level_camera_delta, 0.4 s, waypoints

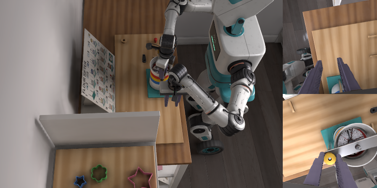R 142 1341 904, 0 100 0, 42 0 91, 28. L 172 1299 706, 1 100 0, -100 1 -4, 38. Base. Camera 1569, 2 86 50, 100 -2 0

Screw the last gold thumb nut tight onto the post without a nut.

R500500500500599500472 L500500500500500500500 B500500500
